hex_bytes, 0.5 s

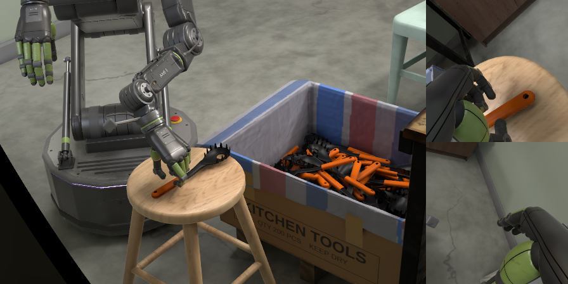R -404 610 1333, -1 100 0, 8 0 -100, 96, tips 15 -12 123, 21 106 124, 4 106 125, -13 107 122, -28 104 102. L -166 914 1295, 0 100 0, -71 0 70, 19, tips 17 -24 107, 17 -70 108, 7 -44 74, -10 -40 66, -21 -39 59. Camera 1379, -4 53 85, 100 7 0

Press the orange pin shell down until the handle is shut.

8008008008008008000008008008008008008008008008008008008008008008007F88038108037FD830E5680D7C080080B86D801800800800800800800800800800
